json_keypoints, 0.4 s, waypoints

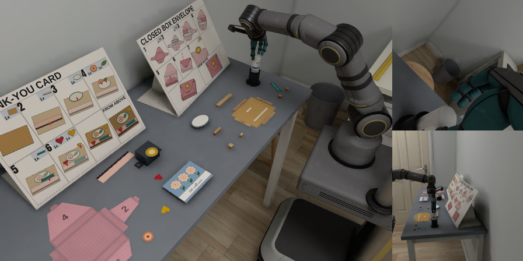R 495 -161 129, 0 0 -100, -12 -99 0, 39, tips 13 13 105, 18 65 106, 4 65 106. Base. Camera 125 897 765, 38 -62 -69, -85 -52 0
{"arm": {"points": [494.6, -161.0, 249.3, 498.5, -131.8, 129.3, 491.1, -190.5, 129.3], "thumb": [12.9, 13.2, 104.7], "index": [18.0, 64.8, 105.8], "middle": [3.7, 65.2, 105.7]}, "base": [0.0, 0.0, 0.000]}

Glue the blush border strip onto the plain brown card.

{"arm": {"points": [493.8, -161.1, 272.2, 497.6, -132.0, 152.1, 490.3, -190.5, 152.2], "thumb": [13.0, 13.4, 104.7], "index": [18.0, 64.6, 105.8], "middle": [3.8, 65.3, 105.7]}, "base": [0.0, -0.2, 0.000]}
